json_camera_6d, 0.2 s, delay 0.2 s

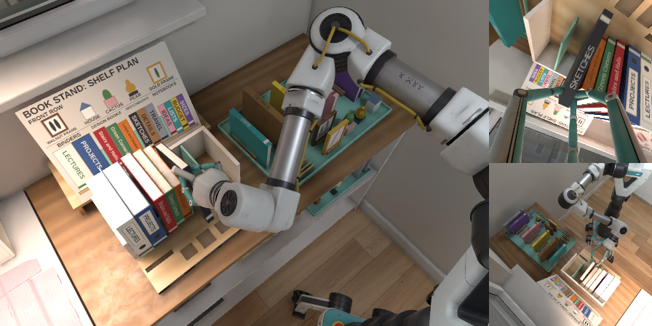R -149 24 881, -52 -19 84, -77 52 -36, 13, tips 0 -20 198, 5 8 196, -2 9 195. Base. Camera 1007, 0 -52 -85
{"arm": {"position": [-0.149, 0.024, 0.881], "rotation": [0.367, 0.833, 0.413, -0.775, 0.520, -0.360], "gripper": 0.013, "thumb": [0.000, -0.020, 0.198], "index": [0.005, 0.008, 0.196], "middle": [-0.002, 0.009, 0.195]}, "base": [0.000, 0.000, 0.000]}

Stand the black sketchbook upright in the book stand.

{"arm": {"position": [-0.115, 0.072, 0.880], "rotation": [0.369, 0.832, 0.413, -0.775, 0.521, -0.357], "gripper": 0.035, "thumb": [0.000, 0.015, 0.184], "index": [-0.025, -0.014, 0.177], "middle": [0.025, -0.014, 0.177]}, "base": [0.000, 0.000, 0.000]}
